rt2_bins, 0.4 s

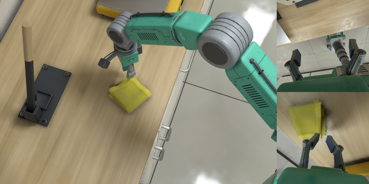R 570 -414 56, -10 9 -99, 71 -69 -13, 21. L 495 188 349, 0 0 -100, 0 -100 0, 116. Base. Camera 321 190 1377, 13 -38 -92, -93 -37 2

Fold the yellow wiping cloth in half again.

0 128 128 131 128 128 124 194 128 128 128 128 128 128 0 128 128 128
